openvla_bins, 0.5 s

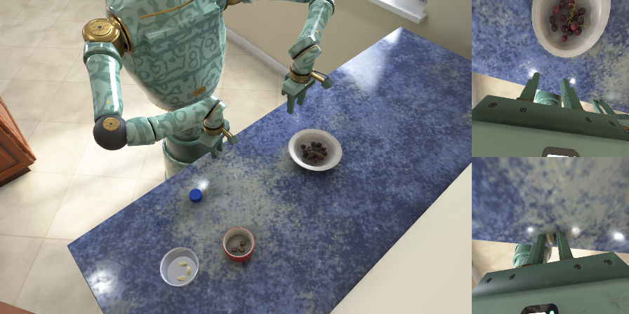R -66 -20 1125, 2 59 81, -51 70 -50, 24. L 197 -170 1062, 2 59 81, -70 59 -41, 42. Camera 1821, -2 -58 -81

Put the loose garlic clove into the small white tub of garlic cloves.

128 128 127 129 129 129 37 128 128 128 128 128 128 98
